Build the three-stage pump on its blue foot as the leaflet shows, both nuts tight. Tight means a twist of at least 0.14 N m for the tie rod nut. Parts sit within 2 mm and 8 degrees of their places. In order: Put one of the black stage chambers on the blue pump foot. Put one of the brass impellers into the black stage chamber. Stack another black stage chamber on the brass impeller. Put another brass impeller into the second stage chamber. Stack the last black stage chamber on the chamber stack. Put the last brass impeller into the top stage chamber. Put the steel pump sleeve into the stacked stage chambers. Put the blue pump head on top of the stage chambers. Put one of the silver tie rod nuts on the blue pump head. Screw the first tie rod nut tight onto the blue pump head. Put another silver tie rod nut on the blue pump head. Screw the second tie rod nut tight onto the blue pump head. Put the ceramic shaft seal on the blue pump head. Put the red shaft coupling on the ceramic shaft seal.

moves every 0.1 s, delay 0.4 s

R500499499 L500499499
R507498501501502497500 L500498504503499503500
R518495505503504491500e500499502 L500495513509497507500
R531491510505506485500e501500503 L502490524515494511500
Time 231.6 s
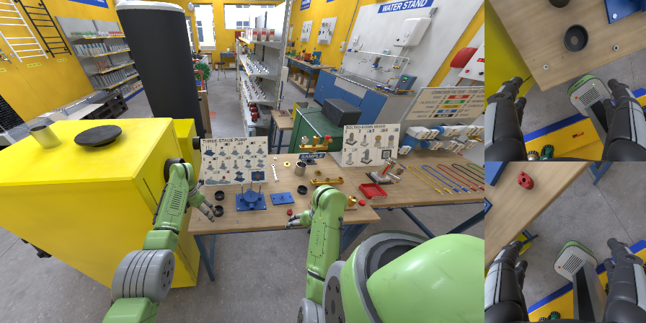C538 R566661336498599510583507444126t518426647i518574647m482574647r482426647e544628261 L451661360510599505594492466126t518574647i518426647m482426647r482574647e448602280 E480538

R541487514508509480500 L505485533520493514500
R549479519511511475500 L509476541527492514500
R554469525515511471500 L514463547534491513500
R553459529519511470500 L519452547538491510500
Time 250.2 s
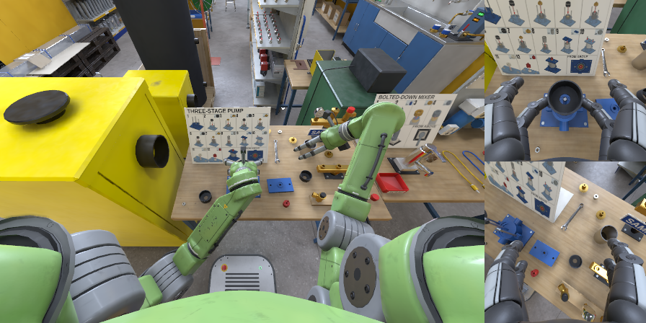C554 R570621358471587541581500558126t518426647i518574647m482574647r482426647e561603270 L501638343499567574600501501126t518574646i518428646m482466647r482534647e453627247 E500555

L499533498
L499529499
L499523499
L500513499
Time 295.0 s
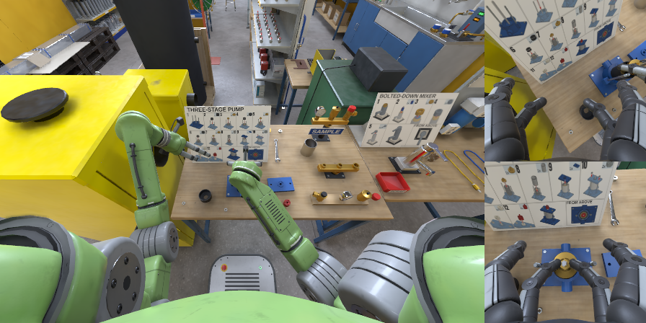C554 R502647347499577563600502500118t518432646i518566646m482513647r482486648e549615247 L447628356528586542583500444126t518585641i518416642m482461647r482539647e446612265 E500555

Re500516500
hold
Re500510500
Re500507500
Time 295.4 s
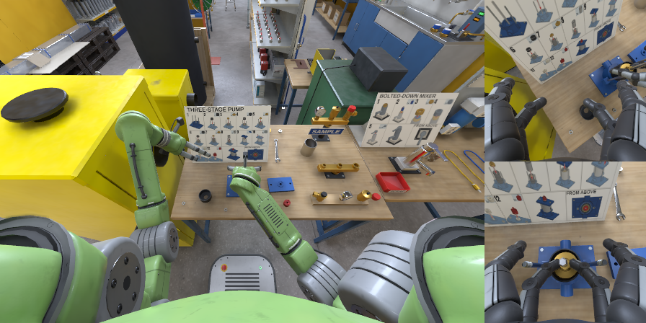C554 R502655346499577564600502500118t518432646i518566646m482513647r482486648e549618246 L446628356528586542583500444126t518585641i518416642m482461647r482539647e446612265 E500555

hold
hold
Rt500495500i500504500m500504500r500496500
Rm500507500r500493500
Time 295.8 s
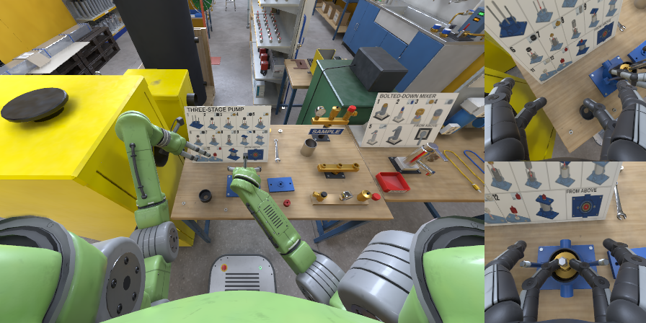C554 R502656346498577564600502500118t518432646i518566646m482513647r482486648e549621246 L447628356528586542583500444126t518585641i518416642m482461647r482539647e446612265 E500555

Rt500494499i500504500m500508500r500492500
Rt500493498i500505499m500508500
Rt500492498i500505499m500506501r500497501
Rt500493498i500505499m500504502r500499502
Rt500493497i500505499m500501502r500501502
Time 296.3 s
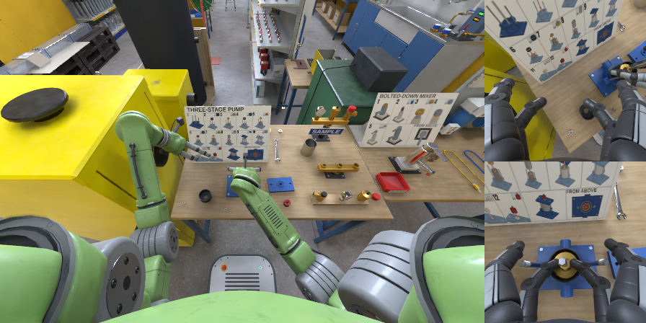C554 R502656346499577564600502500123t518429646i518569646m482514647r482485648e549621246 L447628356528586542583500444126t518585641i518416642m482461647r482539647e446612265 E500555

Rt500491496i500504499m500497502r500503502
Ri500505499m500495501r500503501
Ri500505499m500494501r500504500
Rt500500499i500505499m500496500r500501499
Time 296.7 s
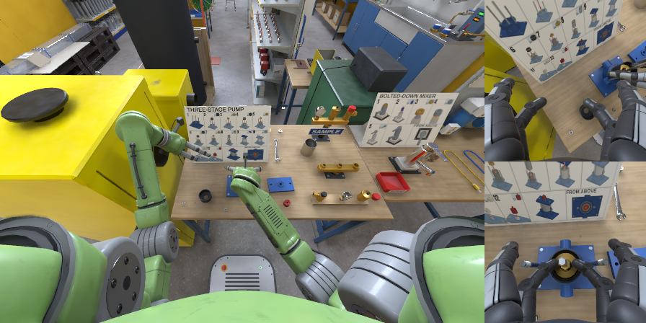C554 R502655347498577564600502500126t518419644i518575645m482518647r482481648e549621247 L447628356528586542583500444126t518585641i518416642m482461647r482539647e446612265 E500555

Rt500501500i500503499m500499499r500499498
R500498499i500501499m500504499r500495499e501495499
R500492498m500506499r500494499
R500486497t500499500m500506499r500498499
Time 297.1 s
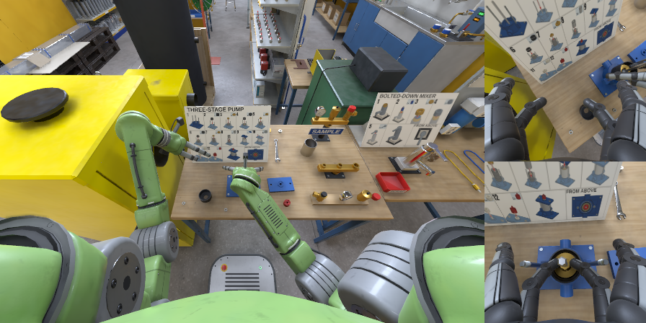C554 R502656346499577564600502500126t518411640i518582643m482514648r482484650e549621247 L446628356528586542583500444126t518585641i518416642m482461647r482539647e446612265 E500555

R500485497m500502499
R500487498r500501499
R501492499t500501500
R501497499
